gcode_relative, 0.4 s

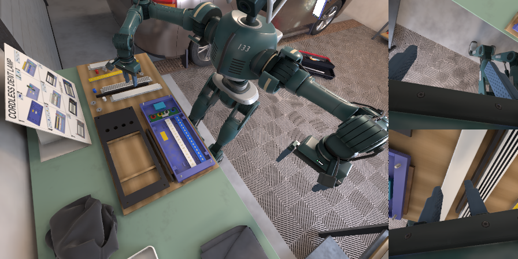R 431 -308 926, 0 0 -100, 33 -95 0, 36. L 352 479 1100, 0 0 -100, 0 -100 0, 110. Base. Camera 748 365 1564, -47 -34 -82, -71 69 12

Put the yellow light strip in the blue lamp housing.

T1 G91 G1 X-3.0 Y-97.4 Z0.0 A0.0 B-0.1 C-14.3 S36.2
